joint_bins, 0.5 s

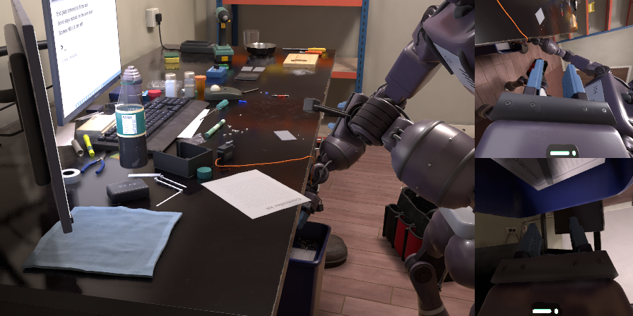R joints 42 46 -38 82 -110 19 135, 627 -231 429, 46 53 -72, -80 60 -6, 50. L joints 29 61 13 133 -65 53 -167, 561 211 904, 19 -95 -27, -44 -32 84, 35. Torso joints 68. Camera 742 1308 1247, 3 -93 -37, -100 -3 0

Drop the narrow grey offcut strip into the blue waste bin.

124 128 130 136 116 132 134 243 128 128 128 128 128 128 128 96 128
